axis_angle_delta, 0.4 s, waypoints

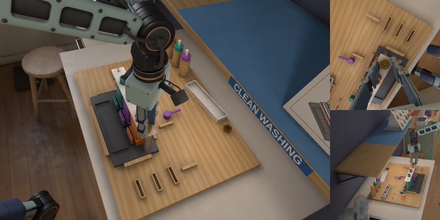R 496 -134 159, 0 0 -100, -93 -38 0, 34. Base. Camera 250 -398 671, 48 41 -78, 72 -69 8

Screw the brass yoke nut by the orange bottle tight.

position: 0.1 -0.1 0.1; rotation: 0.00 0.00 1.00 52.0
base: 0.0 0.0 0.0
